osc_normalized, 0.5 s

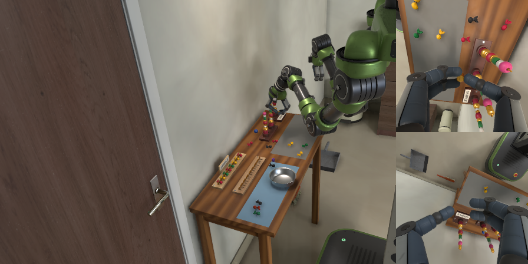R 422 -490 1029, 0 1 -100, -50 86 1, 25, tips 0 -21 129, 12 20 131, -12 20 130. L 535 -211 945, 0 1 -100, 99 11 0, 3, tips 0 11 129, 12 -8 131, -12 -10 131. Base. Camera -116 1335 1880, 52 -68 -51, -83 -53 -15

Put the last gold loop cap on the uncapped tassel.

[0.000, 0.000, 0.000, 0.000, 0.000, 0.000, 0.61, 0.000, 0.000, 0.000, 0.000, 0.000, 0.000, 0.000, 0.000, 0.000, 0.270, 0.135, 0.178, -0.012, -0.011, -0.462, 0.98, 0.000, 0.000, 0.000, 0.000, 0.000, 0.000, 0.000, 0.000, 0.000, 0.000, 0.000, 0.000]
